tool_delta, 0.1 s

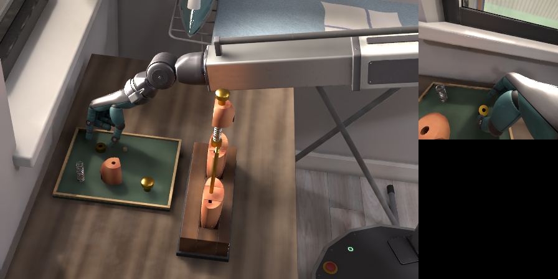R -170 1011 1039, -17 90 -40, -91 1 40, 22, tips 15 19 122, 15 76 123, 6 36 87, -9 31 79, -18 32 71. Base. Camera 1053, 6 69 72, 100 -9 0

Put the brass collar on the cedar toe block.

R498500504500500500497t500502500i500496500r500500500l500500501 B500500500
